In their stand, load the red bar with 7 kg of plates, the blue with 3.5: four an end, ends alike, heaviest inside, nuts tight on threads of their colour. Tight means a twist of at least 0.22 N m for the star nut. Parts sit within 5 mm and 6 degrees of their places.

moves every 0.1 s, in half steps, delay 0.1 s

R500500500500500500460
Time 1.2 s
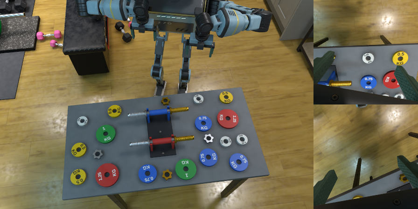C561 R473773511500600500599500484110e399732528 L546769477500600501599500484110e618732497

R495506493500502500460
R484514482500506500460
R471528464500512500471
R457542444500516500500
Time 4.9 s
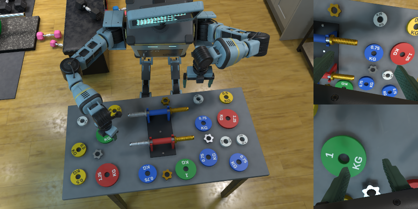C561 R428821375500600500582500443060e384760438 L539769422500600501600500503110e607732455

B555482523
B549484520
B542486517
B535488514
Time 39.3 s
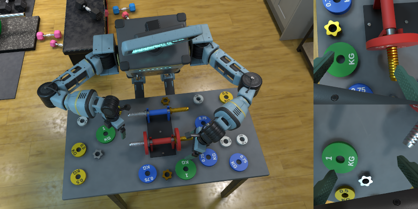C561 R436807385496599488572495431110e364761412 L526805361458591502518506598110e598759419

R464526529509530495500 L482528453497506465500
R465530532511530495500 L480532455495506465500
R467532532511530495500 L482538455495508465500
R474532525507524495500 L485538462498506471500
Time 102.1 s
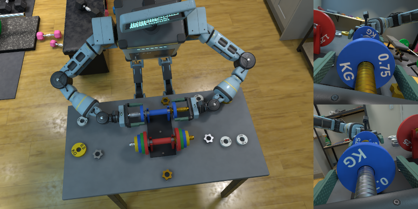C561 R471816414599500511511500401109e360793454 L512816419401500489489500599110e613794482

R494502501 L506502503
R476502499 L524502505
R451502491499498508500 L547498509499502492500
R430496482497498522500 L567490511499504478500
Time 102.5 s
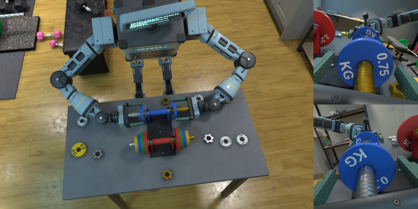C561 R469816414599500511511500401109e359793455 L514815419401500489489500599109e614793484

R422492477496498532486 L572484516498506467486
R427490476493498533500 L568484519499506465500
R431490474493496535500 L564488519499506464500
R431488472493496537500 L562490521497506463500
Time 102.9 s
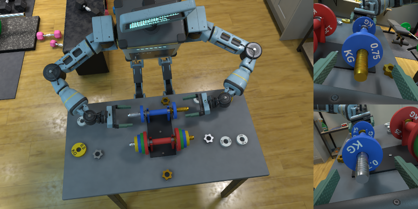C561 R452814408597523512513498401095e351779459 L530812423403524493494504600095e622778492

R431490472493496537500e490450503 L561492523497508463500
R431490472493496537500 L563496527499508464500e514456530
R431490472493498537500 L565498527499506462500e512462532
R433490473493498535500 L563500527497506463500
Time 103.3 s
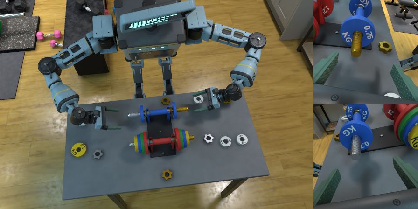C561 R436812402586550513516497401095e349770460 L544811429413550497500506600095e625769500

R431492470493496535500 L565502529497508463500
R433492471493496537500 L567502529499508464500
R433492471493496537500 L567504529499506464500
R436494469493496537500 L564504531497506463500
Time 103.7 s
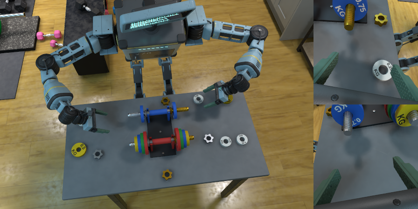C561 R423810397571570512519497402095e350766459 L556812434428570499506507600095e627767505

R436496467493496537500 L564504531497508461500
R436496467491496535500 L566504531499508462500
R436498465491498535500 L564506531499508464500
R438502463493498537500 L562504531499506464500
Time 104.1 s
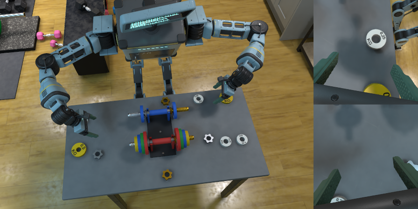C561 R407809389546588508523497403095e353761455 L573813442454589501514506599095e628765514

R443506462493496537500e519478476 L560504531499506464500
R447512458493496537500 L554504530497508463500
R454522453493496537500 L543508528497508463500
R465536449493496535500 L521512523499506464500
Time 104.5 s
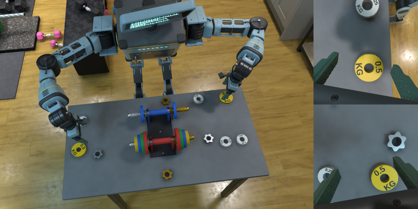C561 R396810382523597504525499403095e356758451 L584814448477597501520504598095e628765518

R474540454494498529500 L504518517500504470500
R484538470495498520500 L493526509498504482500
R494528485497500510500 L491524505499502492500
R499514496
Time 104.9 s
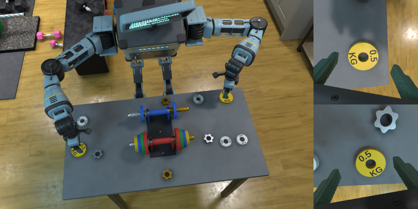C561 R389818372502600501527500404095e363759444 L587818452499600500524500597095e628765518

L498502502
hold
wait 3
R502500498 L500502498
R504500499
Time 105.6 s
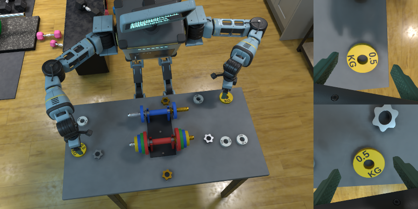C561 R389820372500600500526500404095e363759444 L586819452500600500524500597095e628765517

hold
hold
hold
R492512499 L508512499500500498500
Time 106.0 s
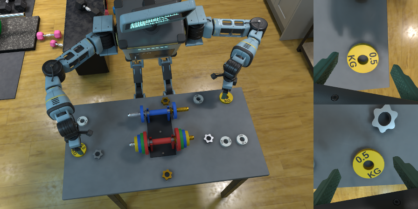C561 R390820372500600500527500404095e364759444 L586820452500600500524500597095e628765517

R484526496 L515526496
R475544492 L523544493
R473554490 L525556491
R479554493 L519554495
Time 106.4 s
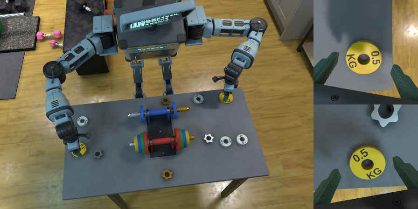C561 R385829370500600500526500404095e364763443 L590829451500600500524500597095e628767517

R490544497 L510544497
R496534499 L504536499
R498528500 L500528500
R500516500 L500516500
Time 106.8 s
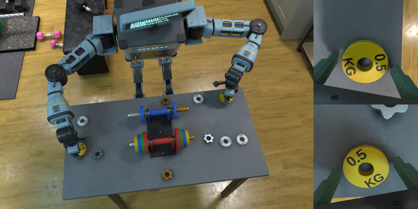C561 R384836370500600500526500404095e364766443 L592836450500600500524500597095e628768517

hold
hold
R500500500500498500460 L500500500500502500460
R500500500500498500460 L500500500500502500460
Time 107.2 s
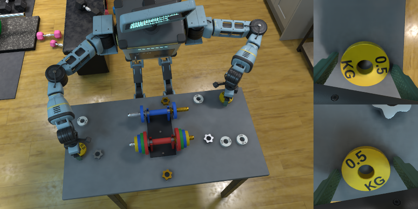C561 R384837370500600500527500404095e365767443 L592838450500600500524500597095e628768517

R500500500500500500460 L500500500500500500460
R500500502500500500460 L500500502500498500460
R500500502500500500490 L500500502500500500490
R500500500500500500490 L500500500500500500490
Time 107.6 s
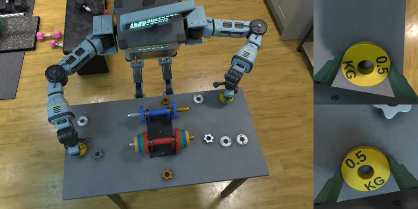C561 R384838370500600500527500404078e364767443 L592838450500600500525500597078e628768517

R500500500500500500490 L500500500500500500490
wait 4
R500482500e500482500 L500480500
R504464503500502498500e495478503 L496464497501500504500
R522456513502502484500 L482458487502496516500
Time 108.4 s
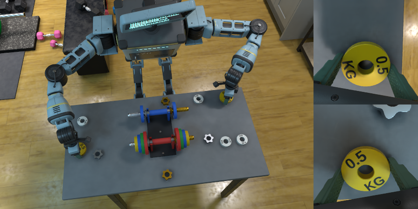C561 R384836370500600500527500404078e364766443 L591835450500600500525500597078e628768517

R540462530506502471500 L467460479502494529500
R550470533507502467500 L457468474501494535500
R552480533507504465500 L455478472501494536500e500494484
R552486535507504463500 L457484472501494536500e500494482
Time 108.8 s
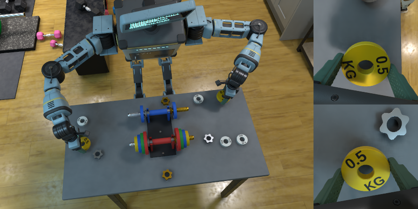C561 R393829376521598504525498403078e360765446 L584828445478598502520503598078e628767515

R552486535507504463500 L457484472501492536500e498498484
R552488535509502463500 L459486474501492536500e498502484
R552484533507502463500 L459484474501494536500
R550486535507504463500 L459484474503494537500
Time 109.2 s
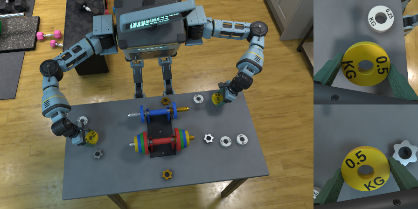C561 R405826384550586509522497402078e355768452 L573825438449586501513507599078e627767510

R552484535507504463500 L457484476503494537500
R550486535507502463500 L459484476501494536500
R550484535507502463500 L459482474501492536500
R550484535507504463500 L459482474503492537500
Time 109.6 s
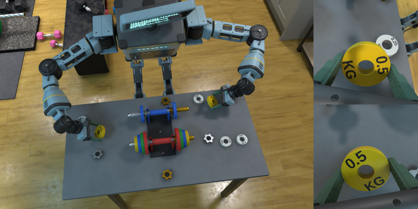C561 R416823392572568512519497402078e352772457 L564822433427568499506507600078e627769506

R548484535507504463500 L459482476503494539500
R546484535507502463500 L459482476501494538500
R548482533507502463500 L461482476501494536500
R548482533507504463500 L459482478503494537500
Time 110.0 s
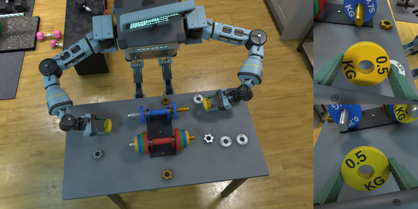C561 R427820399588545513516497401078e350777461 L555818427411545496499506600078e625773501

R546482535507504465500e494514511 L460484480503492537500e493518479
R546482535507502465500 L458484484503492537500e493520481
R546482535507502463500 L458484486501494536500e491526481
R550484533507502463500 L451490491503494537500e489532480
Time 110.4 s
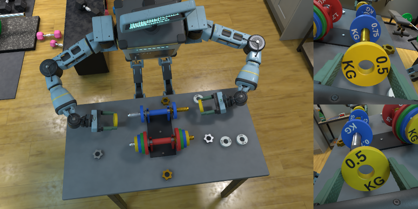C561 R437816406598519512513498401078e349781463 L546815423402519492493503600078e623778496

R552488531507502467500 L447494493503494535500e487536480
R547494523505502476500 L450500495501496524500e487530480
R536502515504500488500 L460504497500498512500
R521502507 L476504499
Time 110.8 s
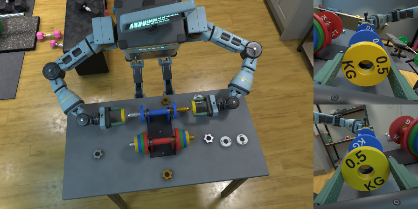C561 R447815411599501511511500401078e350785463 L536815421401501489489500599078e621783493

R508500503500500498500 L494500501500500502500
L500498502
hold
hold
hold
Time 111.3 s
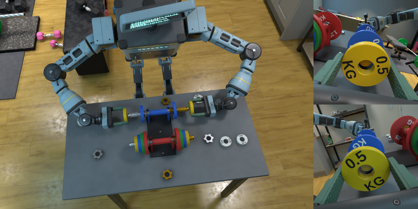C561 R449816411599500511511500401078e351787462 L534816421401500489489500599078e620785491

R508500501 L492500499
R520500503 L480502499
R536500505 L466500497
R548498507 L456498496
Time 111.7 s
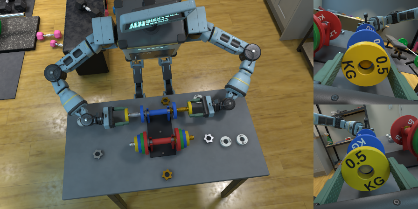C561 R451816411599500511511500401078e352787461 L531816421401500489489500599078e620785490

R563498509 L436498493
R573498510 L422498491
R559498508 L434498493e479512465
R538498505 L458498496
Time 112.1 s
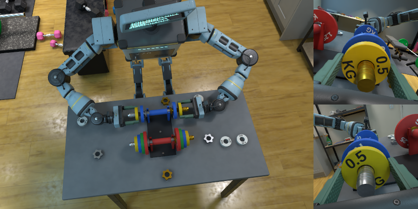C561 R466816413599500512512500401078e357791457 L517816419401500489489499599078e616789484

R518496502 L480498499
Re503496494
hold
hold
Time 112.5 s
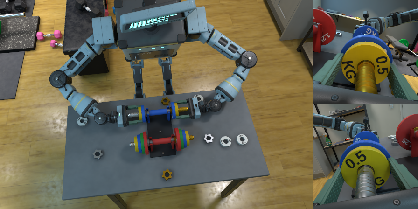C561 R469816413599500511511500401078e359792455 L514816419401500489489500599078e614790481

R502500502500500500515 L496498499500500500515
hold
hold
hold
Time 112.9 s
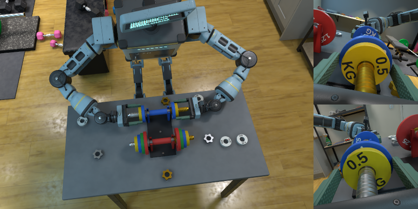C561 R469816414599500511511500401093e359792455 L514816419401500489489500599093e614790481

R498502500
R482502498 L498502502
R462500497500500502500
R451488501502504514500 L500502500
R450472509504508529482
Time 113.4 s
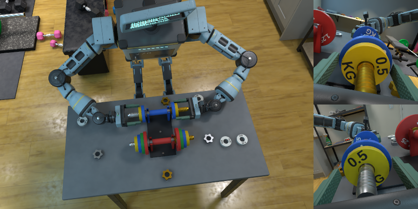C561 R465816413599501511511500401093e357791456 L514816419401500489489500599093e614790481

R460466515505508537500 L502502500
R472468516505508537500 L504502501
R486472516505508537500 L506502501
R496476516507510537500 L506502501
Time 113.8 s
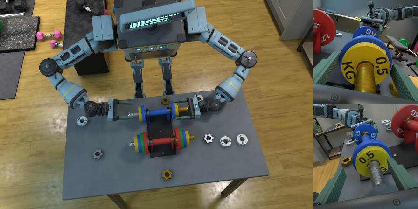C561 R456809416597525505504506400075e348776463 L514816419401500489489500599093e614790482

R504478515507510537500 L508502501
R510480516505508537500e506446487 L508500501
R518482517505508537500e516442474 L508500501
R520484517505510537500e525440467 L510500501e502500502
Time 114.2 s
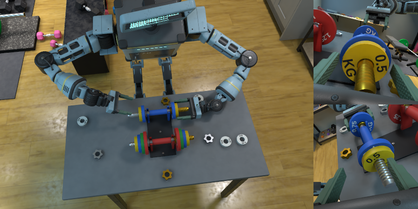C561 R457804420586550501495510401075e347765463 L515816419401500489489500599093e615789482

R522486515507510537500 L510500501e503498505
R526486516507512537500 L510498499e504494503
R528488516505512537500 L510500499
R530486516505510537500 L510500501
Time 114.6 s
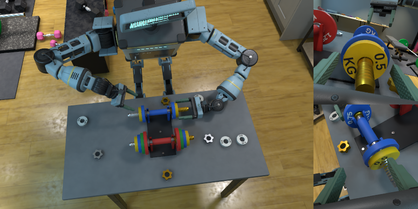C561 R462801423569573497484511402075e354751455 L517816419401500489489500599093e616789483

R532486517505510537500 L508500501
R534488517505510537500 L508500501
R536488517505510537500e591442456 L506500501
R538488519505510537500e597452459 L506500501
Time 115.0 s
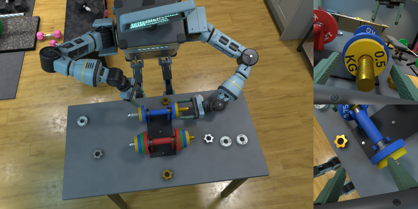C561 R469798427545589496474509404075e370736445 L519816420401500489489500599093e616788484

R538488519507510537500e600460463 L506500501
R538488517505510535500e599474467
R534490515504508531500e588480476 L502500500
R528492514505506525500 L502500500
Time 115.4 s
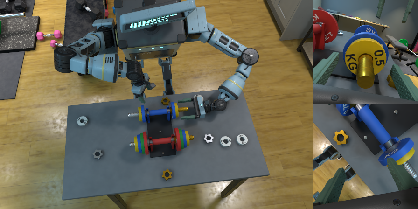C561 R478796431518598498465504406075e392727436 L520816420401500489489500599093e617788485

R525492511503504521500
R519494509502504516500
R511496506501502510500
L500500500
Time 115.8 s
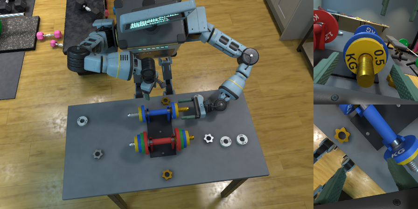C561 R483794434502600500461500408075e407723435 L521816420401500489489500599093e617788485

hold
hold
hold
hold
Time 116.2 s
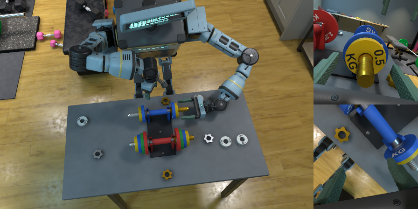C561 R484794434500600500461500408075e408723435 L521816420401500489489500599093e617788485

B501501504
B502504513
B504508527
B505513541
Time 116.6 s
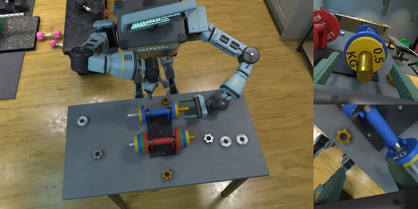C561 R487794434500600500463500407075e411723433 L525816421401500486486500599093e618788487

B506516553
B508519562
B509521568
B509521571
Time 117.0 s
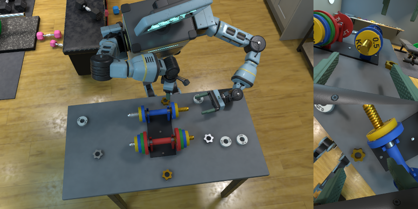C561 R511794435500600500480500402075e434723422 L551816428405500470470500595093e630788507

B508521573
B508521570
B507520564
B507517555
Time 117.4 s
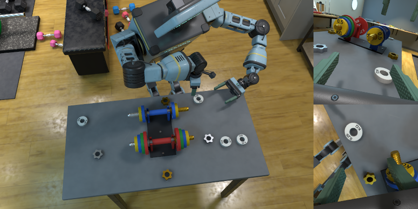C561 R545794443500600500504500400075e476723411 L585816446415500448448500585093e644788545

B506513545
B504509533
B502505519
hold
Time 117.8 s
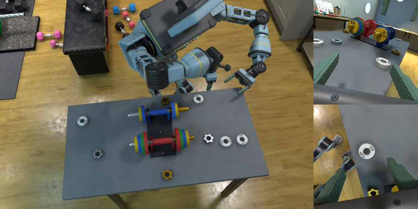C561 R558794449500600500514500401075e492723410 L597816456421500439439500579093e646788560

hold
hold
hold
hold
